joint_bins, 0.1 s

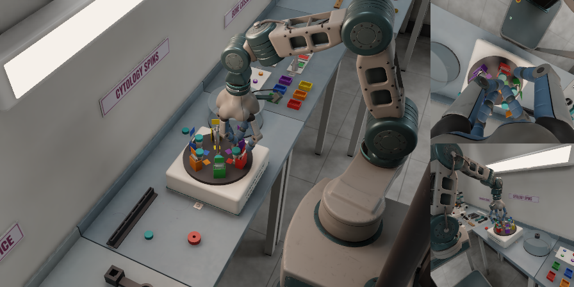R joints 99 -108 15 106 0 59 -61, 395 -110 189, 0 0 -100, 35 94 0, 0, tips 0 -7 157, 45 0 158, 0 9 156, -26 0 157. Torso joints 593. Base. Camera 26 736 1055, 33 -64 -69, -89 -45 -1

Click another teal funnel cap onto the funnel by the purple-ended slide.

128 128 128 128 128 129 128 0 128 128 128 128 128 128 128 128 128 128 128 128 128 128 128 128
